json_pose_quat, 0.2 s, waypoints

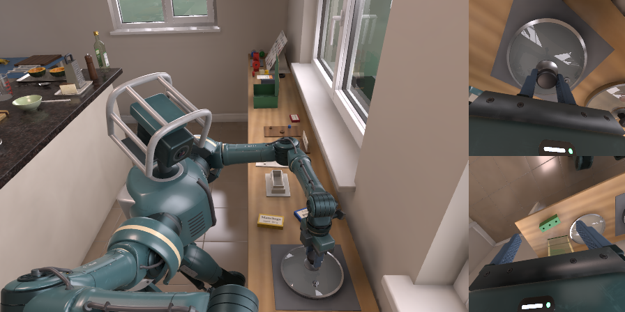R 339 -466 277, 0 0 -100, 0 100 0, 110. L 468 -10 81, 0 0 -100, 50 -86 0, 36. Base. Camera 402 -674 859, -20 82 -54, 98 22 -4
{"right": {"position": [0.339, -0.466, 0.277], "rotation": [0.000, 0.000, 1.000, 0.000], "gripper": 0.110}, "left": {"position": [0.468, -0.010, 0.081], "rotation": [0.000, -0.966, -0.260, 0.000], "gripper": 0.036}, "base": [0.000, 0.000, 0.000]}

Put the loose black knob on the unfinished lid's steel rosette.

{"left": {"position": [0.468, -0.010, 0.079], "rotation": [0.003, -1.000, -0.010, 0.003], "gripper": 0.024}}
